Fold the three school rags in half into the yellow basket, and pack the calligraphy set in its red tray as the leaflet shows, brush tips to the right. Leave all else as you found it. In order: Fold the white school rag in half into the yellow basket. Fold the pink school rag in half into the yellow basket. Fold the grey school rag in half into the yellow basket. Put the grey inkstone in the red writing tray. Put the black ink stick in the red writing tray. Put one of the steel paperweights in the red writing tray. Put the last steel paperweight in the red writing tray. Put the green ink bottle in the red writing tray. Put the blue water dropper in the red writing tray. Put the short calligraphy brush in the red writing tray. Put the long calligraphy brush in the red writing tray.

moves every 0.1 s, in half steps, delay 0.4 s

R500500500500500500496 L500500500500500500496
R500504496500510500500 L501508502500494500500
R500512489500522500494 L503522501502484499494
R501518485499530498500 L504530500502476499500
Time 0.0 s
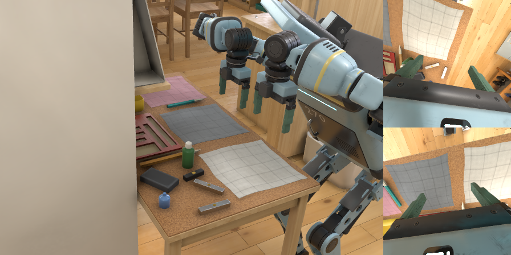C530 R542666583500600499551499414110e521626656 L561646510500600500551500414110e622610465

R501518485499534498496 L504530500502474499496
R501516485499534498500 L505530502500474500500
R503518484499534498495 L505532502500476500495
R503518484499534498500e500494487 L505532502502476499500
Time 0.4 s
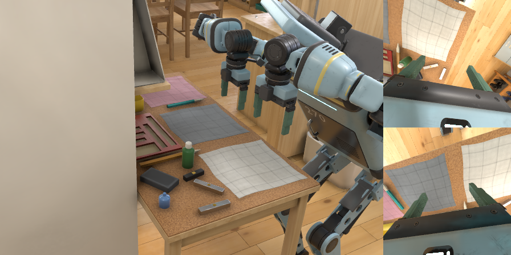C530 R542669581501600499538499408102e520626654 L561650510500600501560501420101e622611464

R501516485500532500496 L504530500502476499496
R501516485500532500500 L505530502502476499500
R501518485499534498496 L505530502502474499496e508504493
R501518485499534498500 L505530502502474499500e509500495
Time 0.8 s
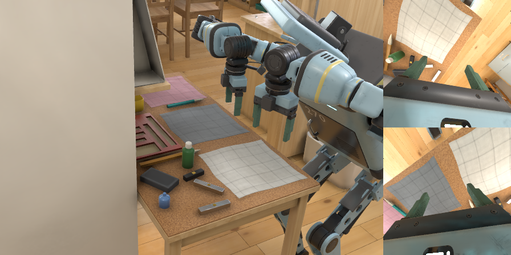C530 R542673578502600499513499401093e520626652 L562657510500600501574501433092e623613462

R501518485499534498495 L505530502503476501495
R503518484499532498500 L505530502500476500500
R501516485499532498496 L504530500500476500496
R501516485499534498500 L505530502502476499500
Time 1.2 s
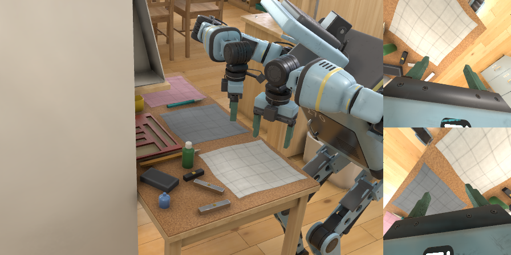C530 R543676574502600498487499401085e519626649 L563663511500600503586501449084e624615461

R501518485499534498496 L505532502502476499496
R501518485500532500500e500494487 L505530502502476499500
R501516485500532500496 L504530500502474499496
R503516484499534498500 L504530500502474499500
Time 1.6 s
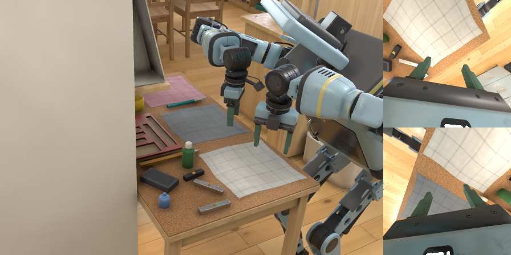C530 R543680571503600497462499407076e518627646 L564670511499600503594502466075e625616460

R503518484499534498495 L505530502500476500495
R501518485499532498500 L503530503500476500500
R501518485499532498496 L505532502502476499496
R501516485499534498500 L504530500503476501500e503504497
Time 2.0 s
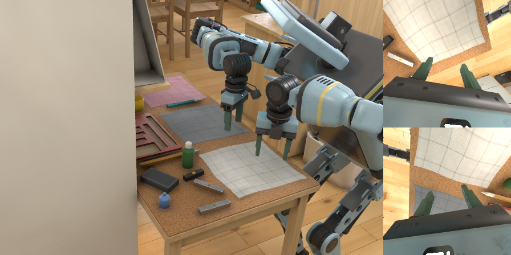C530 R543684567504600496440499420068e518627643 L565677511499600505599502484067e625619459

R500516483500534500496 L504530500503476501496
R500516483500534500500 L505530502502474499500
R501518485499532498496 L505532502502474499496
R501518485499532498500e500498487 L503530503500476500500
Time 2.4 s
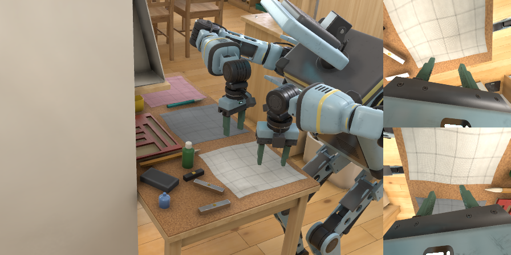C530 R543688564504600495422500438059e518628640 L566684512498600505600502503058e625620458

R501518485499534498500 L505530502500476500500
R500512489500524500500 L503522501502482499500
R500506496500510500500
hold
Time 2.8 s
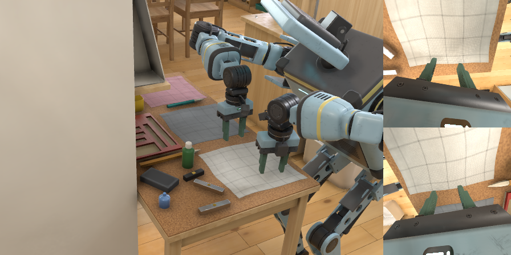C530 R543692560504600494409501460051e517629636 L567690512497600506597501522050e625622457

hold
R500514500 L501516497
R502528499 L500530496
R502530499 L499532498
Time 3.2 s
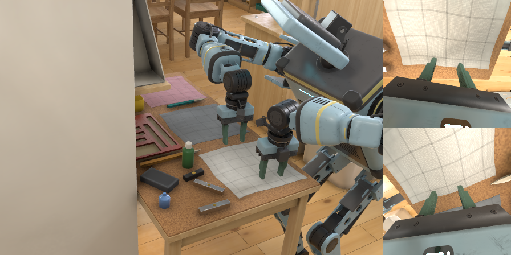C530 R543693559503600494404501470051e517629634 L567693512497600507595501530050e625623457

R500524500 L500524500
R500518500 L500518500
R500514500 L500514500
R499510498 L500512500
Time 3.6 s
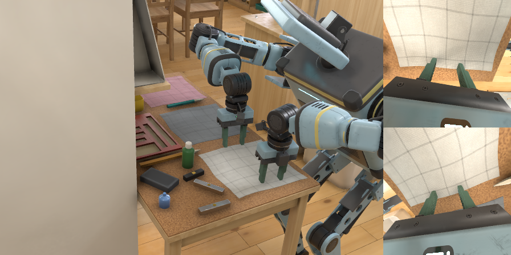C530 R544698559503600494405501470051e517631634 L567698512497600507595501530050e624626456

R499510498 L499512498
L499512498500500500500
L500514500500500500497
L500514500500500500490e495500504
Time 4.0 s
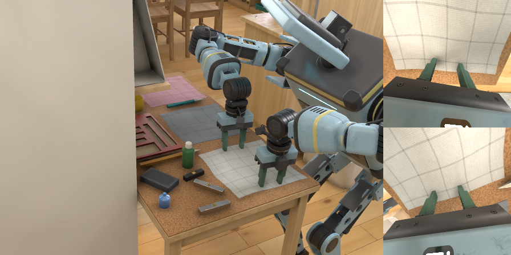C530 R544700559502600494405500470051e516632633 L567700512497600506595501530050e624627456

Le497498503
L497512499500500500508
hold
hold
hold
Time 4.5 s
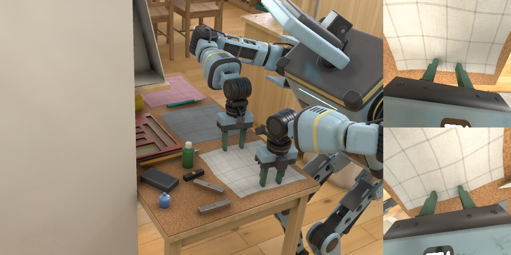C530 R544700559502600494405500470051e516633633 L568700512497600506595501530042e623626456

R500510500499500498490 L502510499501500502490
R500508500499500498490 L502508499501500502490
R500508500501500497490 L502508499500500500490
L497508497500500500495
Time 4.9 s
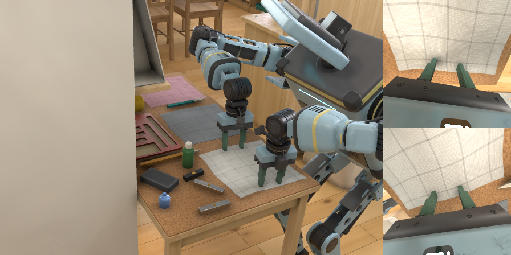C530 R544700559502600494405500470051e516633633 L567700512497600506595501530049e623626457

hold
R502508499499500498495
hold
R502508499501500497492 L499508498500500500493
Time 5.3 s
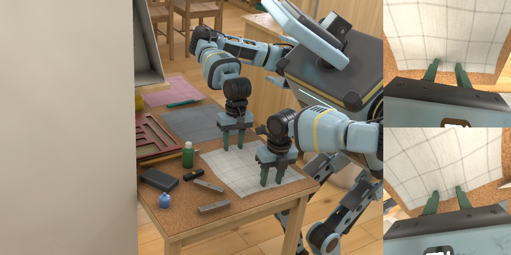C530 R543700559502600494404500470038e516633633 L568700512497600506595501530036e623626456

hold
R500508500501500497494 L500508500500500500494
hold
R498508501500500500493 L502508499500500500493
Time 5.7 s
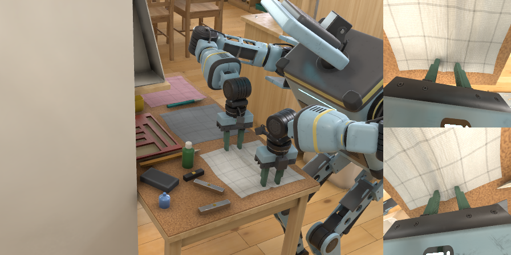C530 R544700559503600494404501470030e516633633 L567700512497600506595501530030e623626456

hold
R496508500500500500494 L504508500501500497494
hold
R496510500500500500493 L503510501499500498493
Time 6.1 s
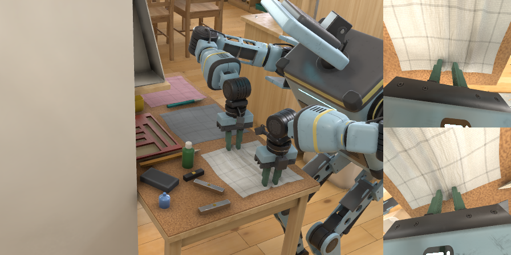C530 R544700559503600494405501470019e516633633 L567700512496600506595502530018e623626456

R496510500501500502493 L504510500499500498493
R496508501501502502495 L504510500
Re501498497
hold
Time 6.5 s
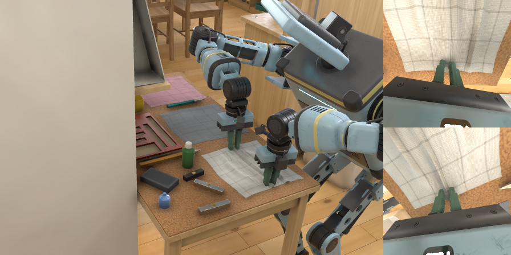C530 R544700558504600493405502470004e516633634 L567700512495600506595503531006e624626456

L504510500500502496490
hold
hold
hold
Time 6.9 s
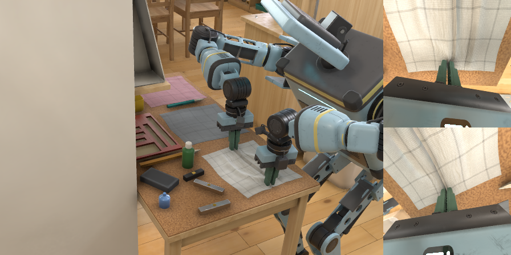C530 R544700558503600493404501470003e516632633 L567700512495600506595503531006e624626456

hold
R498500501 L506502500
R498492501 L506494500
R498482501 L503484501
R498474501 L500474500
R498472501499500503500 L500472500497500503500
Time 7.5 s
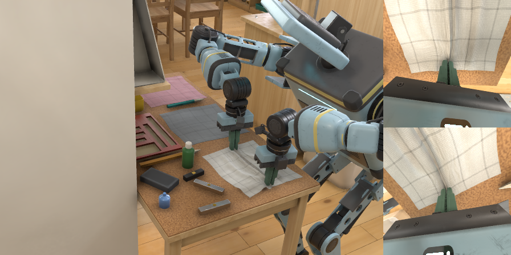C530 R544700559503600494404501471003e516632633 L567700512496600506595502530002e624626456

R497472499498500505500 L499470498496500506500
R500470500496500508500 L499468498496500508500
R500466500496500508500e508474504 L499466498496500508500
R498464501496500508500e508472505 L500466500496500506500
